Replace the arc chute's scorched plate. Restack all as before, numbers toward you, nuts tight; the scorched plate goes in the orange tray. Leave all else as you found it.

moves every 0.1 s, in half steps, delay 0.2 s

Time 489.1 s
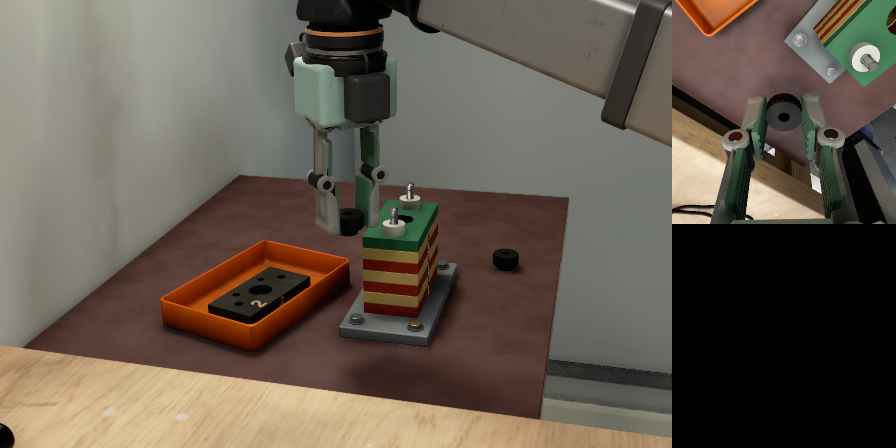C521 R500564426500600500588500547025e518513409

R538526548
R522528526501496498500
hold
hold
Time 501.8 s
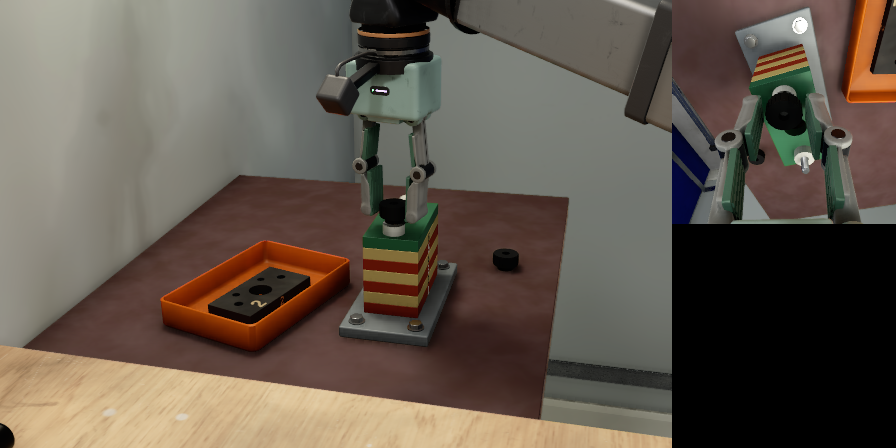C521 R510568438500600500410500543033e527517420

R498500499500350500500
R500500500500350500500
R500500500500350500500
R500500500500352500500
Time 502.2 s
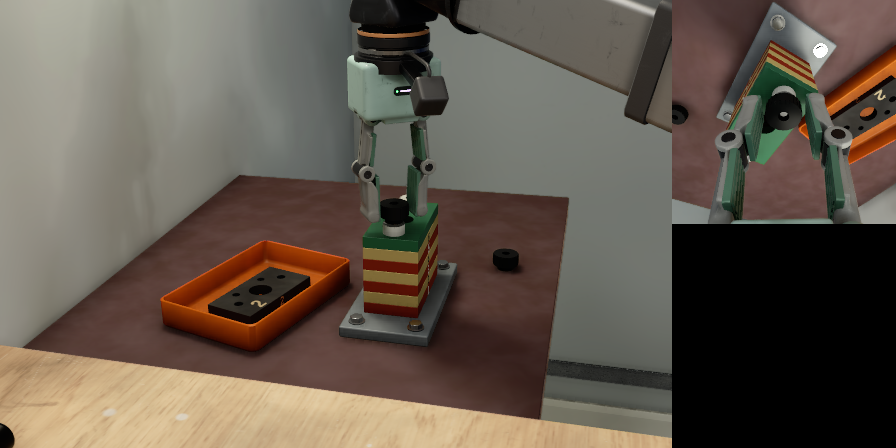C521 R510568438500600500408500462033e527517420

R500500500500352500500
R500500500500350500500
R500500500500350500500
R500500500500350500500
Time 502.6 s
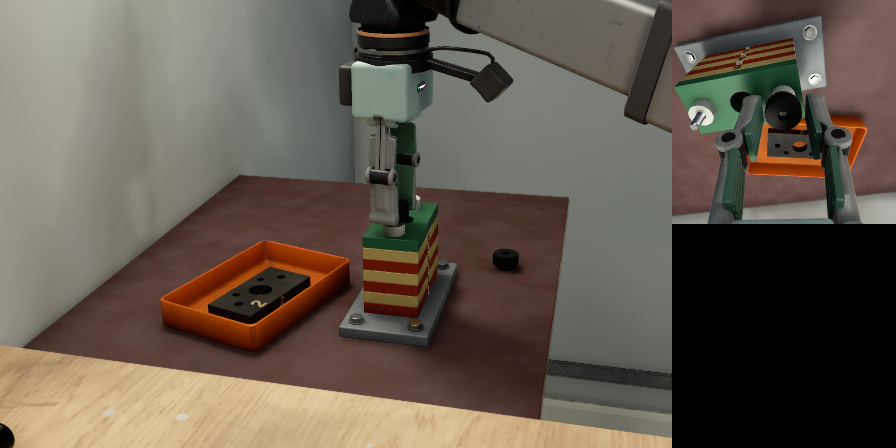C521 R510568438500600500466500406033e527517420

R500500500500350500500
R500500500500350500500
R500500500500352500500
R500500500500352500500
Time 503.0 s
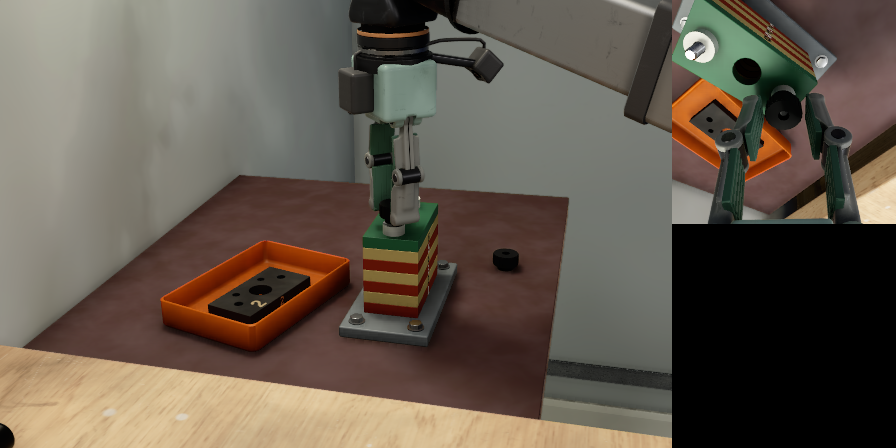C521 R510568438500600500548500412033e526517420

R500500500500352500500
R500500500500352500500
R500500500500358500500
R500500500500372500500
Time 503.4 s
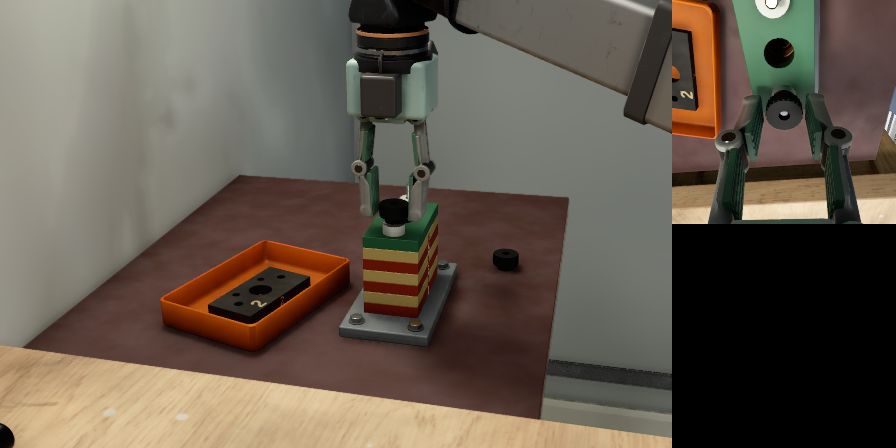C521 R510568438500600500597500476033e526517420

R500500500500410500500
hold
hold
R500500500500494500485
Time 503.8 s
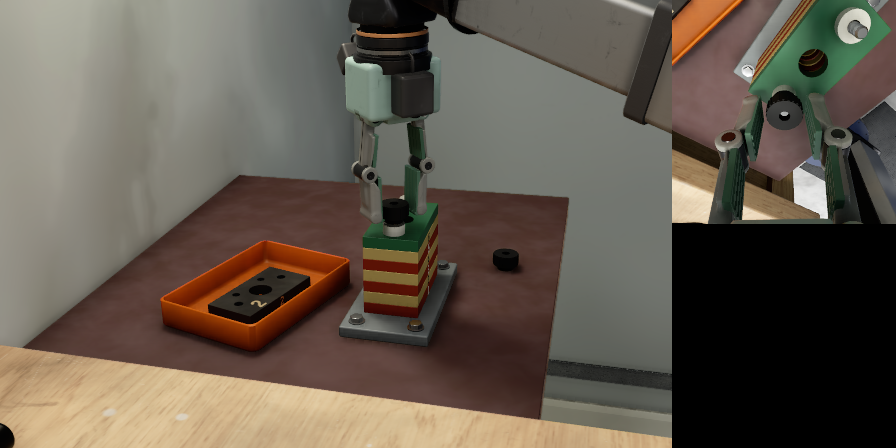C521 R510568438500600500589500546033e526517420

hold
hold
hold
hold
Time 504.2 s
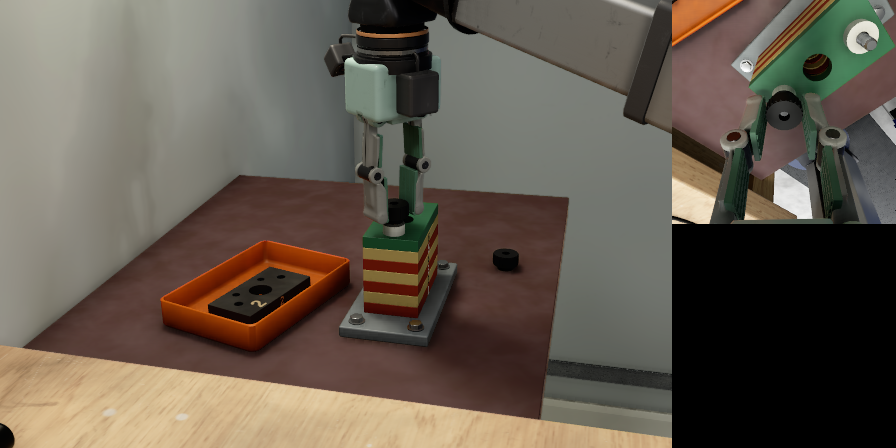C521 R510568438500600500585500553026e526517420

hold
R500500500500538500500
R500500500500578500500
R500500500500616500500
R500500500502634501500
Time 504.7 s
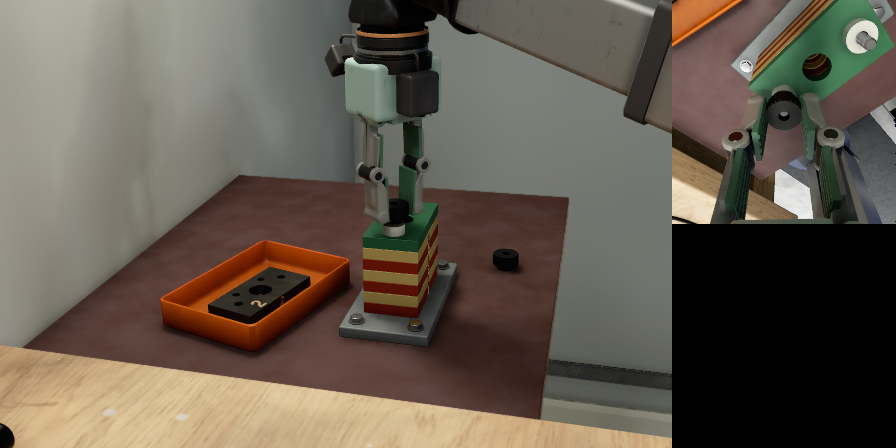C521 R510568438500600500587500550025e526517420

R500500500502644501500
R500500500502648501500
R500500500500650500500
R500500500500650500500
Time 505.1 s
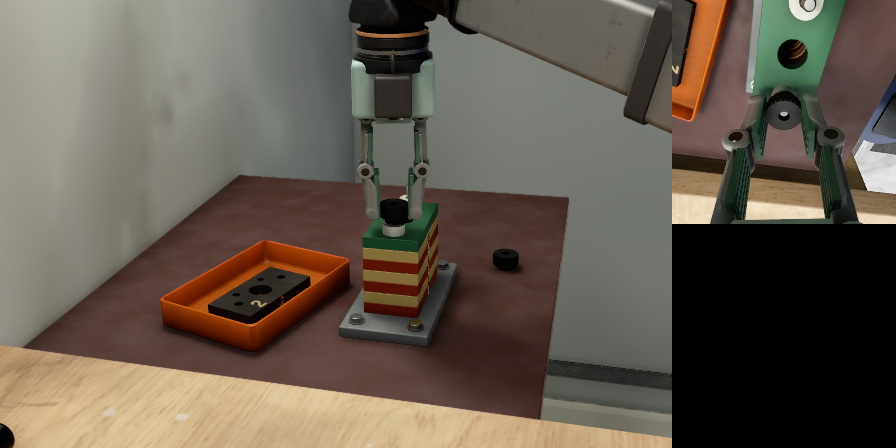C521 R510568438500600500599500484025e526517420

R500500500502650501500
R500500500502648501500
R500500500502648501500
R500500500502650501500
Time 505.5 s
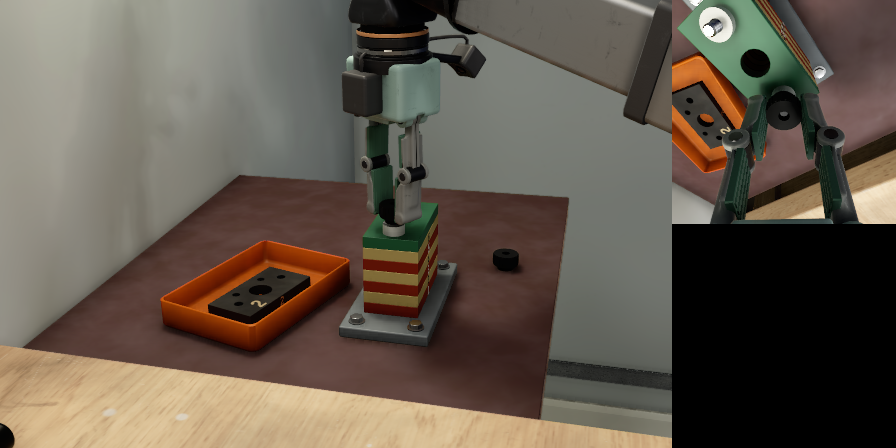C521 R510568438500600500554500416025e526517420

R500500500500650500500
R500500500500650500500
R500500500500650500500
R500500500500650500500
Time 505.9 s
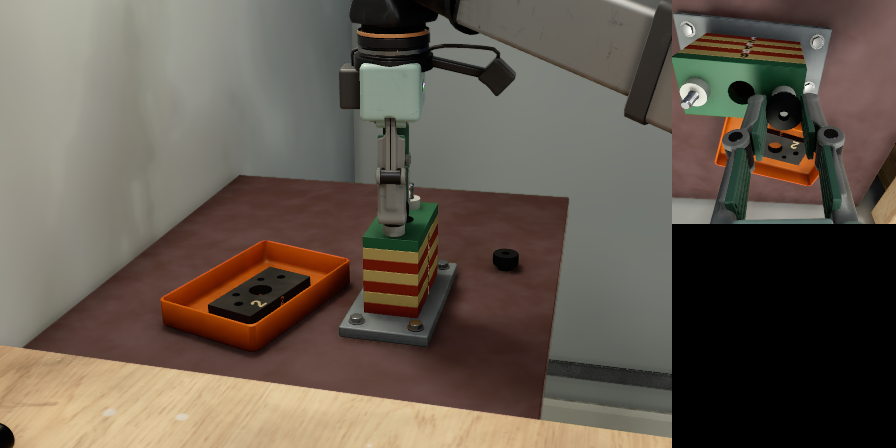C521 R510568438500600500474500403025e527517420

R500500500500650500500
R500500500500650500500
R500500500500650500500
R500500500500648500500
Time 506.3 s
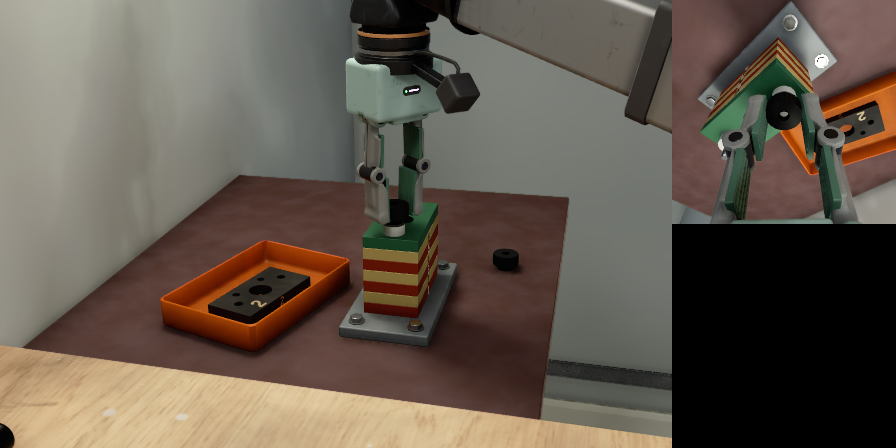C521 R510569438500600500411500455025e527517420

R500500500500648500500
R500500500500650500500
R500500500500650500500
R500500500500648500500
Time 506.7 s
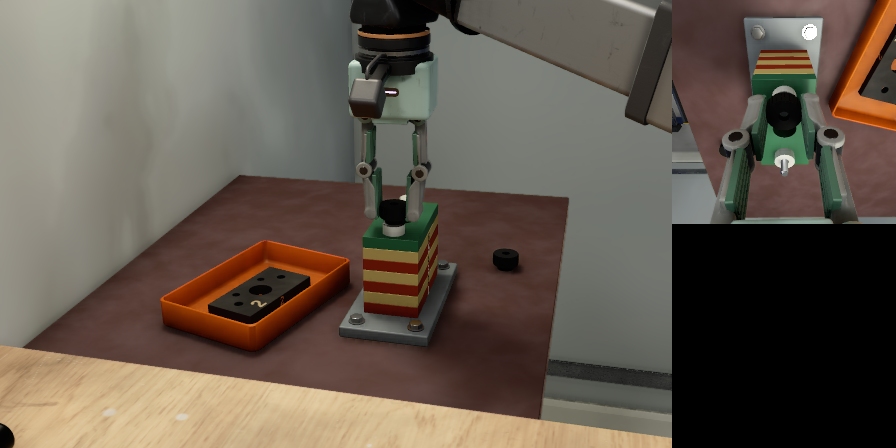C521 R510569438500600500406500535025e527517420

R500500500500642500500
R500500500500628500510
R500500500500590500508
hold
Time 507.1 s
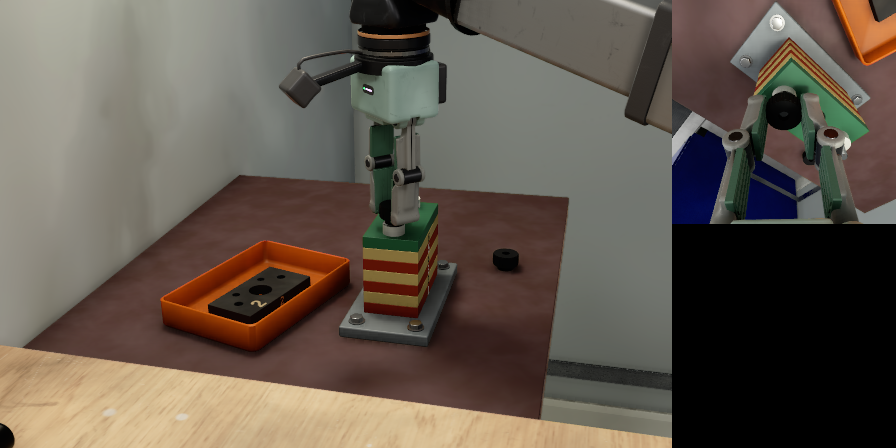C521 R510569438500600500463500593025e527517420

hold
R500500500500500500500
R500500500500464500500
R500500500500424500500
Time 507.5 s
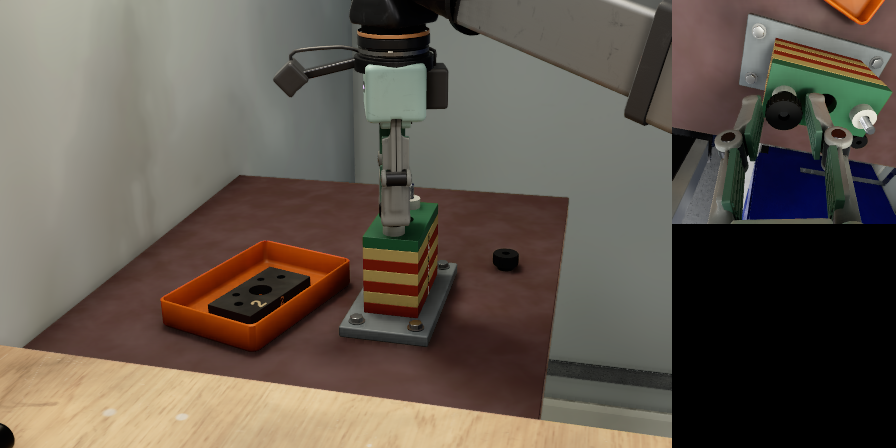C521 R510569438500600500501500600033e527517420

R500500500500388500500
R500500500500366500500
R500500500500356500500
R500500500500352500500
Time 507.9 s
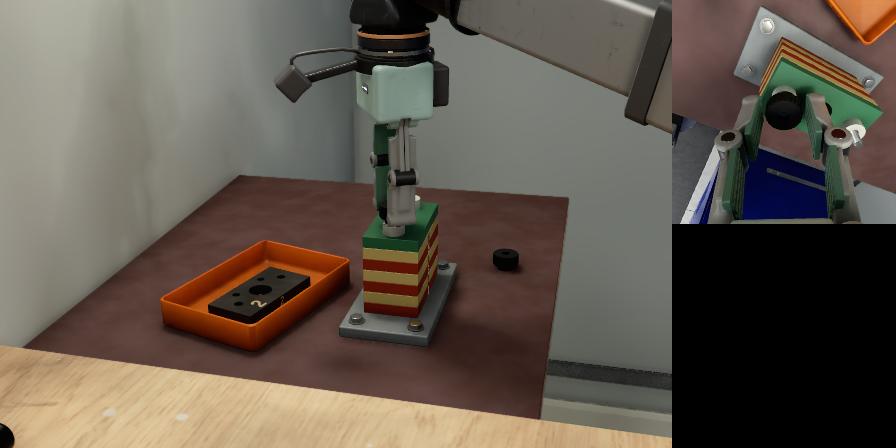C521 R510569438500600500469500595033e527517420

R500500500500352500500
R500500500500352500500
R500500500500350500500
R500500500500350500500
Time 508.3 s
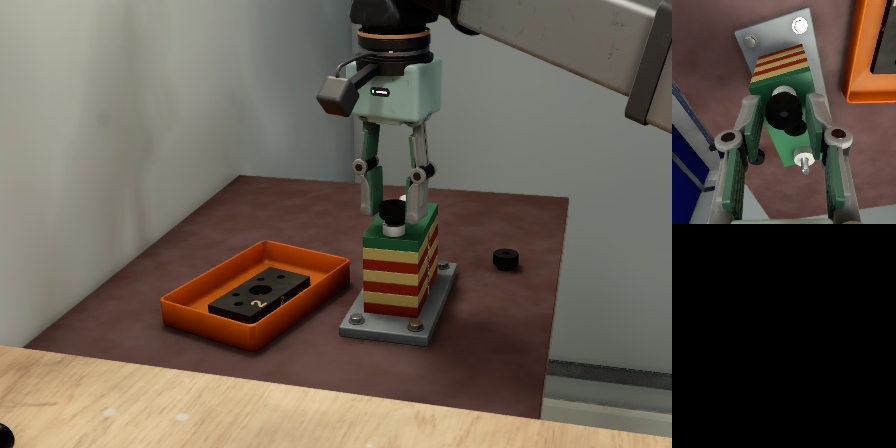C521 R510569438500600500414500552033e527517420

R500500500500350500500
R500500500500350500500
R500500500501350498500
R500500500501350498500
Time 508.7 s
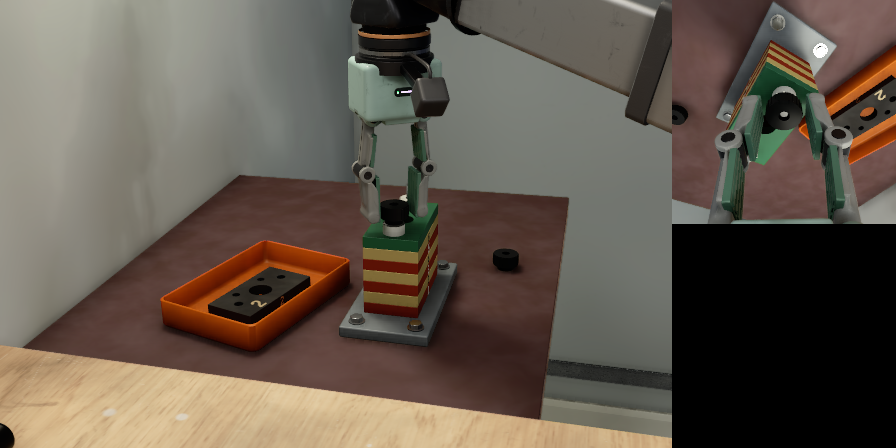C521 R510569438500600500408500462033e527517420

R498500499500352500500
R498500499500352500500
R500500500500352500500
R500500500500350500500
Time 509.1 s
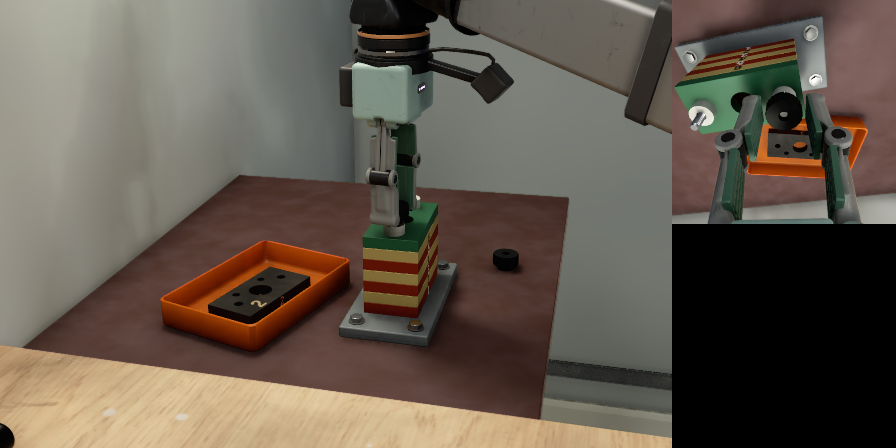C521 R510569438500600500457500410033e527517420

R500500500500350500500
R500500500500350500500
R500500500500350500500
R500500500500350500500
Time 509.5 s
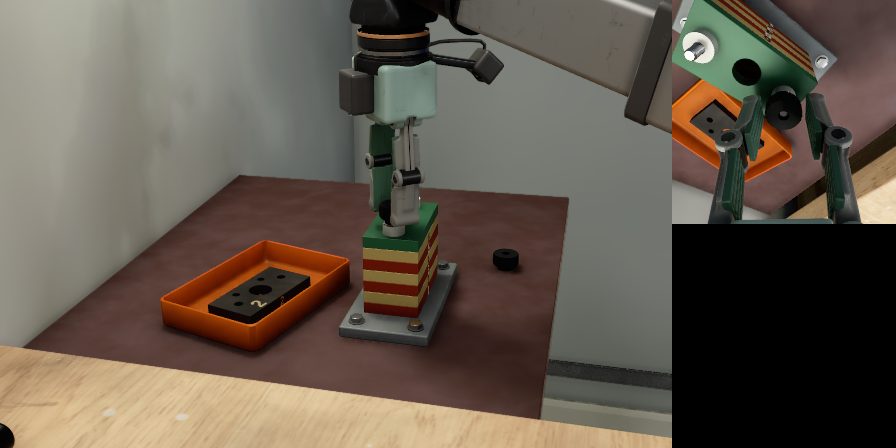C521 R510569438500600500547500412033e527517420

R500500500500350500500
R500500500500352500500
R500500500500360500500
R500500500500374500500
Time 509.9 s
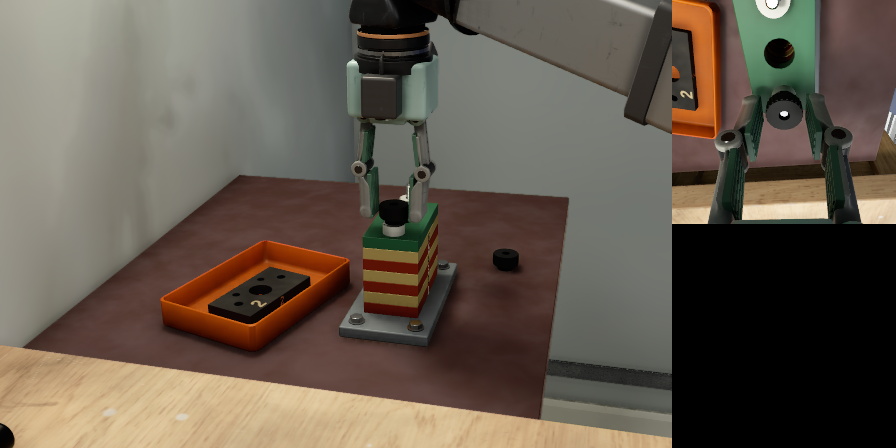C521 R510569438500600500597500476033e527517420

R500500500500410500500
hold
hold
R500500500500494500485
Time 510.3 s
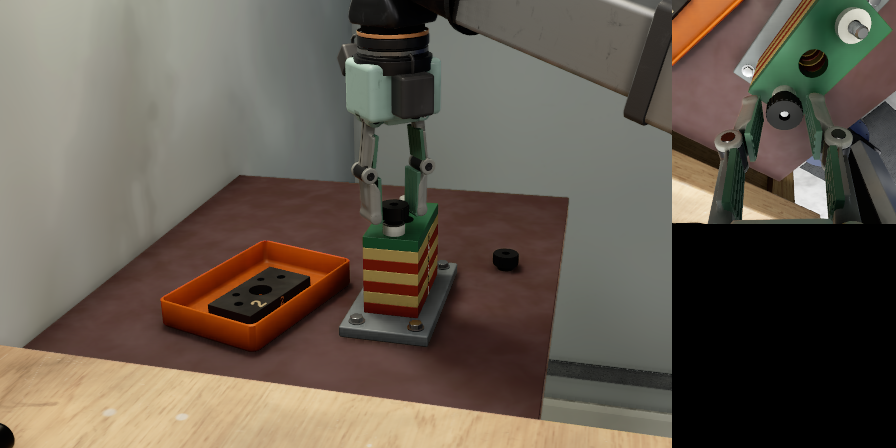C521 R510569438500600500589500546033e526517420

hold
hold
hold
hold
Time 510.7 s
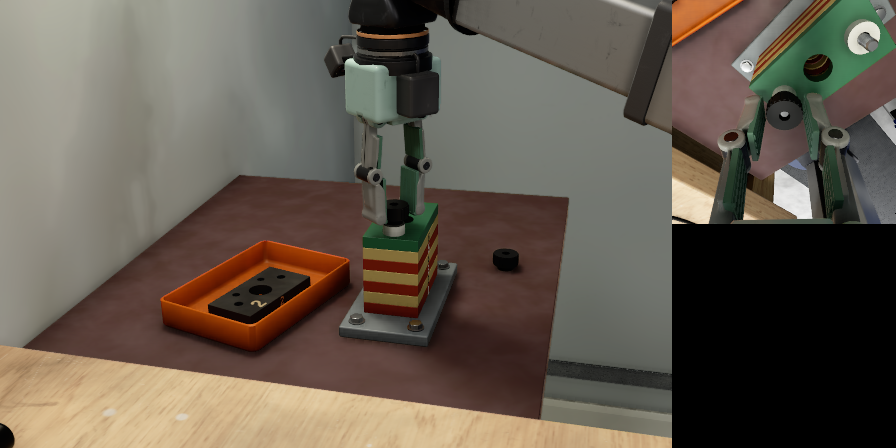C521 R510569438500600500584500554025e526517420

R500500500500500500493
R500500500500500500504
hold
hold
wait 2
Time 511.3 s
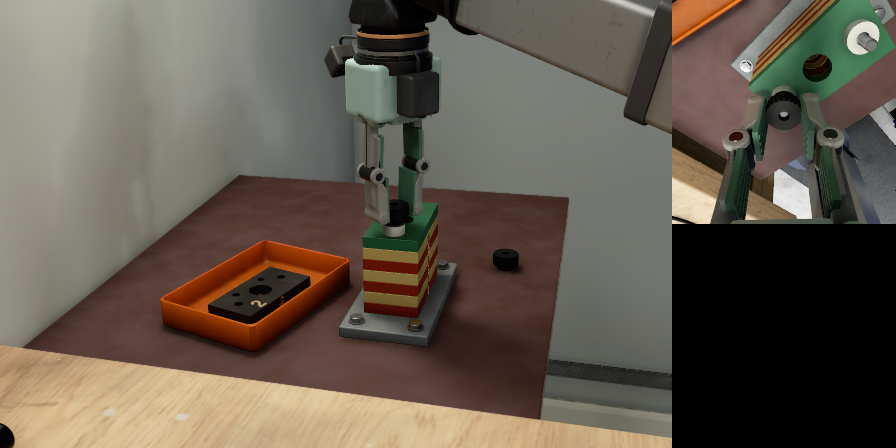C521 R510569438500600500584500554025e526517420

hold
R500500500500538500500
R500500500500578500500
R500500500500616500500
R500500500500634500500
R500500500500644500500
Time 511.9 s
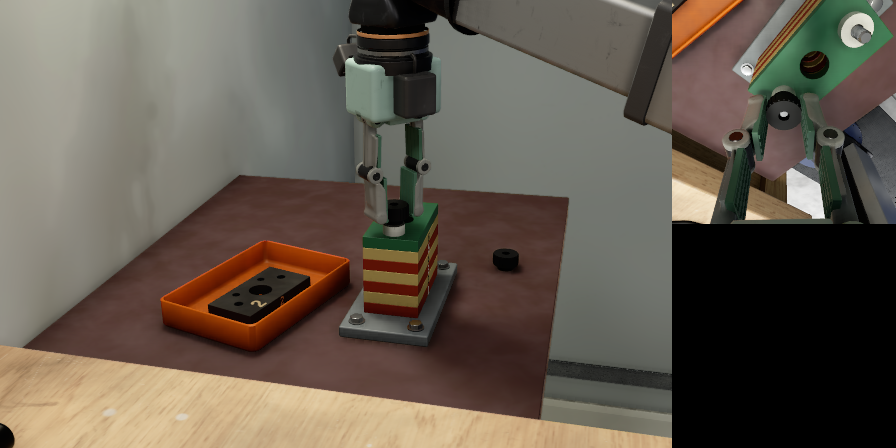C521 R510569438500600500592500539025e526517420

R500500500500648500500
R500500500500650500500
R500500500500650500500
R500500500500650500500
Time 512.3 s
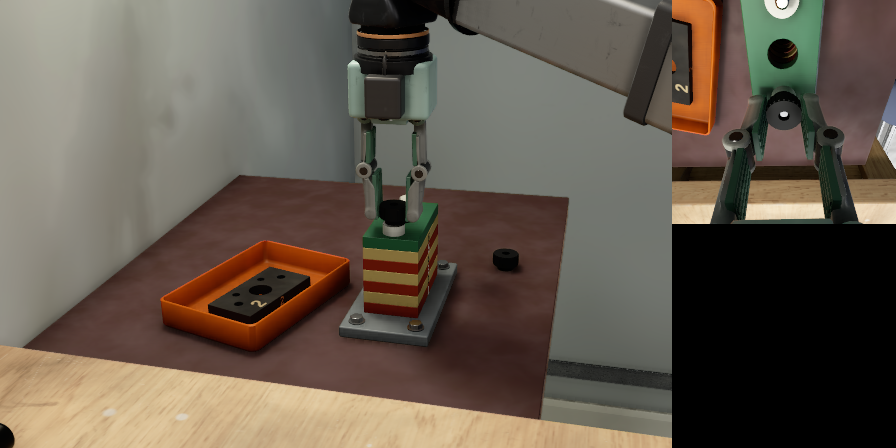C521 R510569438500600500593500464025e526517420

R500500500500650500500
R500500500500650500500
R500500500500648500500
R500500500501648498500
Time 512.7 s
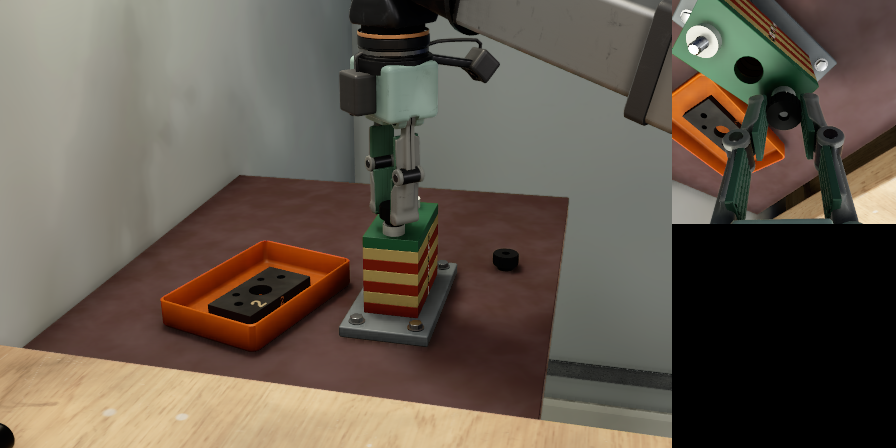C521 R510569438500600500535500406025e527517420

R500500500501650498500
R500500500501650498500
R500500500500650500500
R500500500500650500500
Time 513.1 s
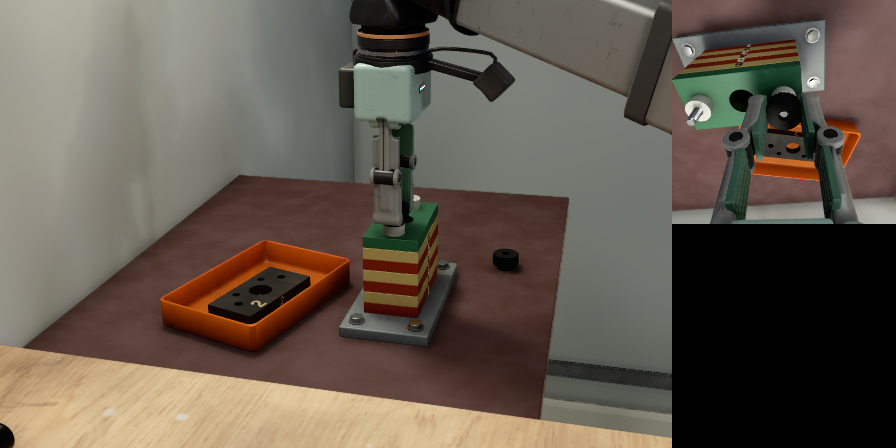C521 R510569438500600500455500411025e526517420

R500500500500650500500
R500500500500650500500
R500500500500650500500
R500500500501650498500
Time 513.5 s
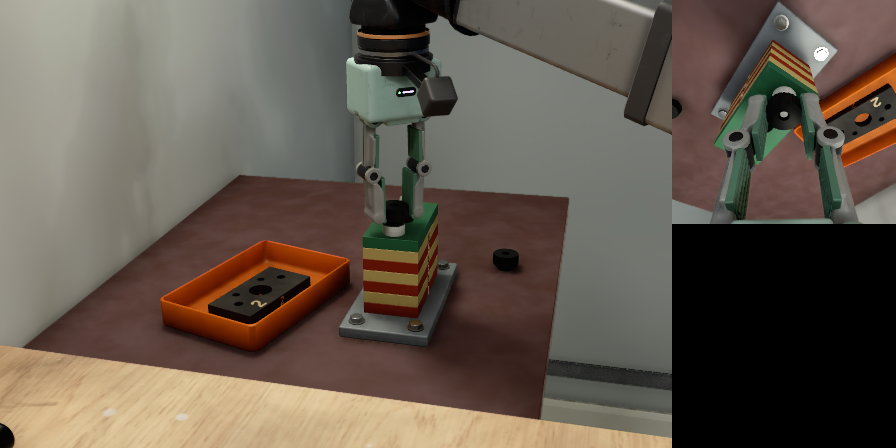C521 R510569438500600500403500474025e527517420

R500500500501650498500
R500500500501648498500
R500500500500648500500
R500500500500642500500
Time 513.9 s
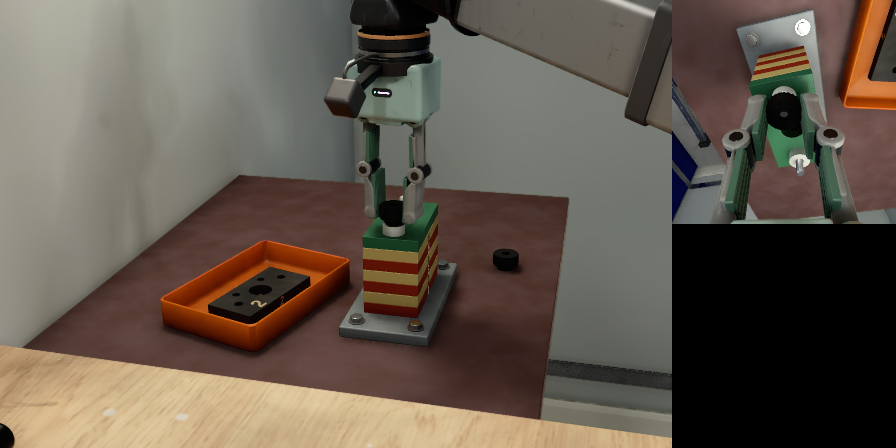C521 R510569438500600500411500545025e527517420

R500500500500628500510
R500500500500590500508
hold
hold
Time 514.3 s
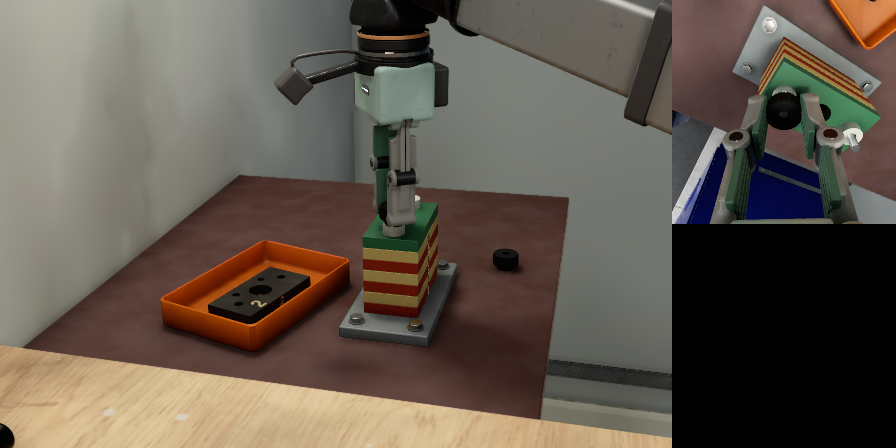C521 R510569438500600500480500598025e527518420

R500500500500500500500
R500500500500462500500
R500500500500424500500
R500500500500388500500
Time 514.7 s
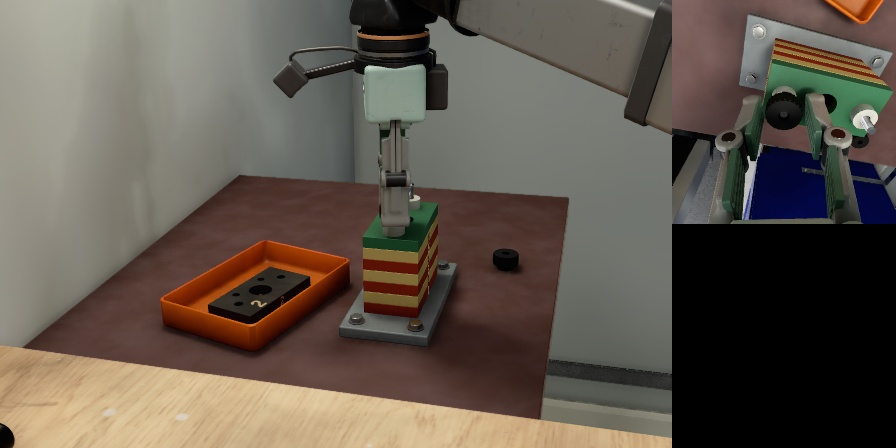C521 R510569438500600500501500600033e527518420

R500500500500368500500
R500500500500356500500
R500500500500352500500
R500500500500350500500
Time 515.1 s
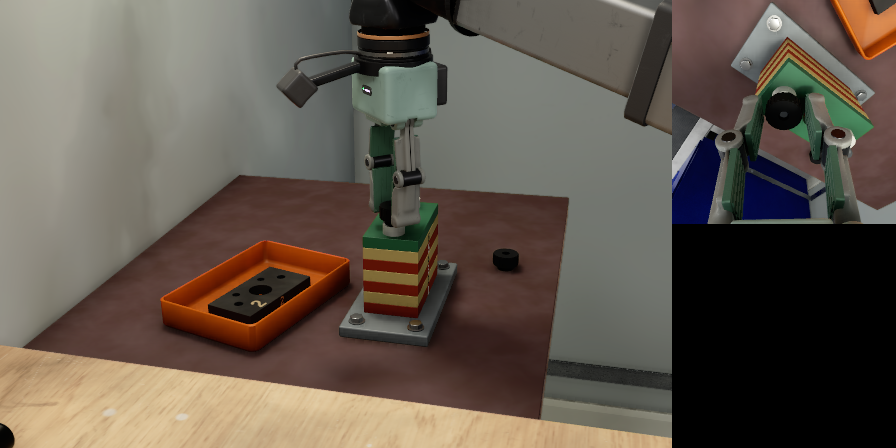C521 R510569438500600500451500587033e527518420

R500500500500350500500
R500500500500350500500
R500500500500352500500
R500500500500352500500
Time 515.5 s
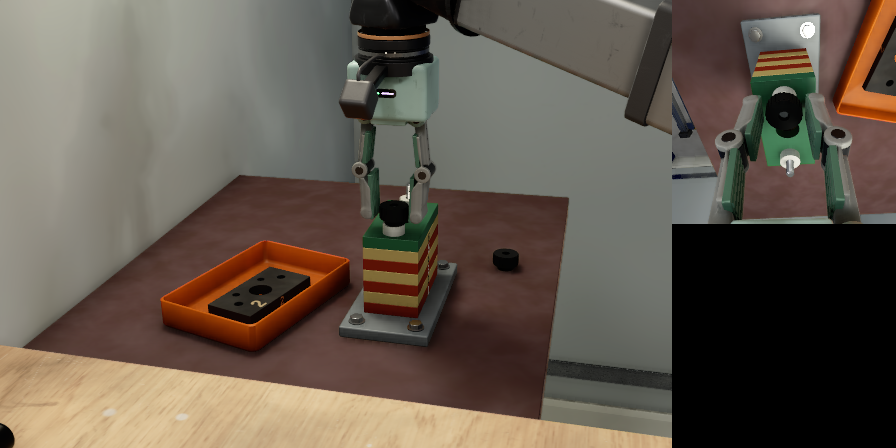C521 R510569438500600500403500523033e527518420

R498500499500350500500
R498500499500350500500
R500500500500350500500
R500500500500350500500
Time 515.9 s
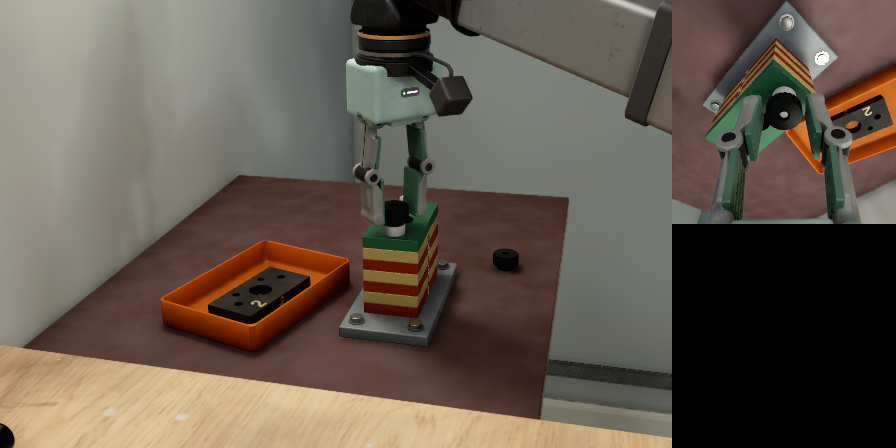C521 R510569438500600500418500443033e527518420

R500500500500350500500
R500500500501352498500
R500500500501352498500
R500500500500350500500
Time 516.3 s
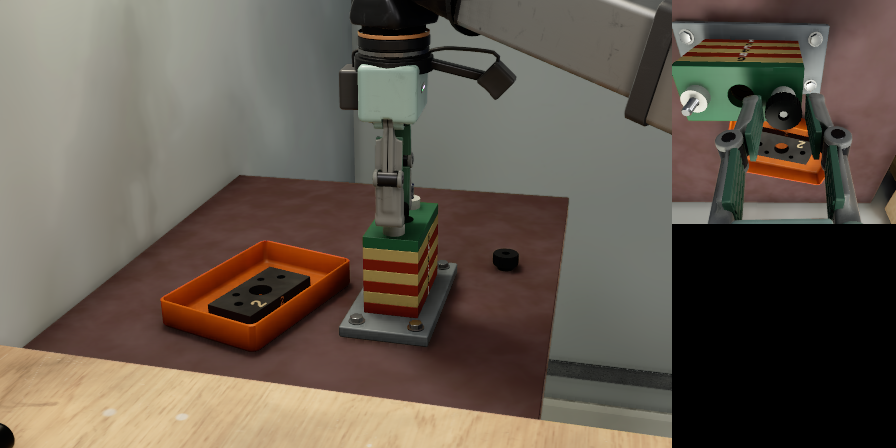C521 R510569438500600500477500403033e527518420

R500500500500350500500
R500500500500350500500
R500500500500350500500
R500500500500350500500
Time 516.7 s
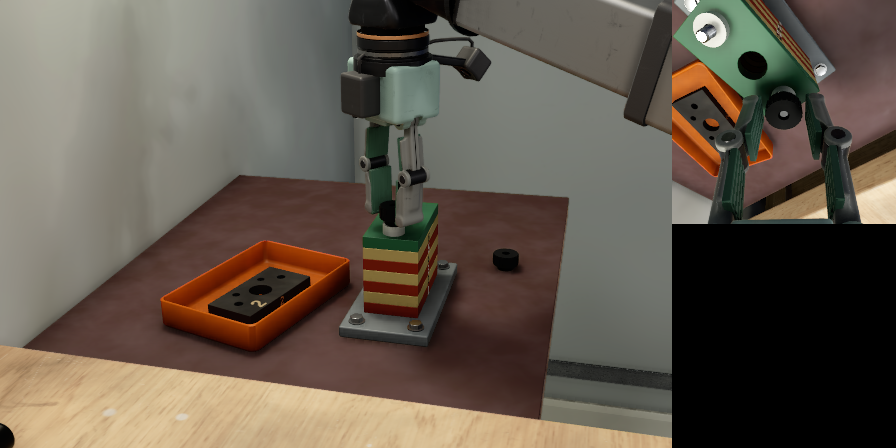C521 R510569438500600500565500424033e526517420

R500500500500352500500
R500500500500360500500
R500500500500374500500
R500500500500412500500
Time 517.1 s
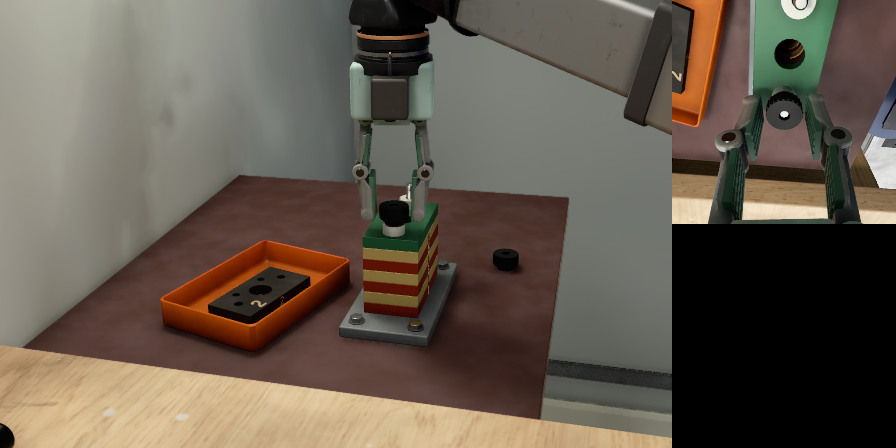C521 R510569438500600500600500497033e526518420

R500500500500450500500
hold
R500500500500494500486
hold
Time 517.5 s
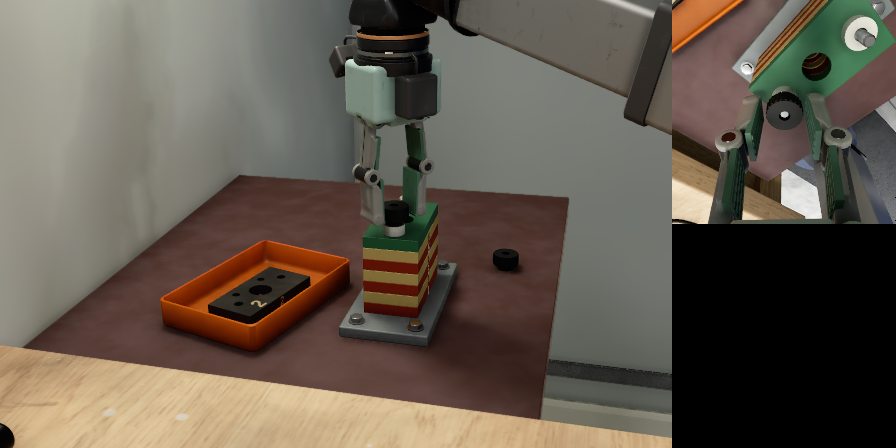C521 R510569438500600500587500549033e526518420

hold
hold
hold
hold
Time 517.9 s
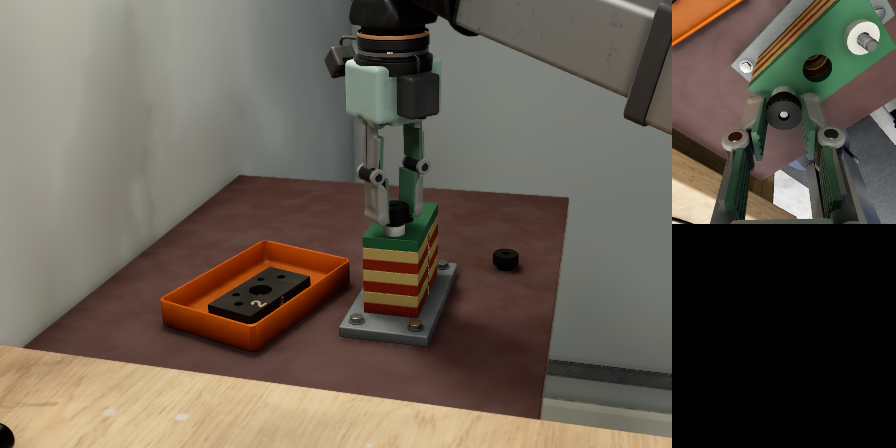C521 R510569438500600500585500553025e526517420

R500500500500500500492
hold
hold
R500500500500538500500
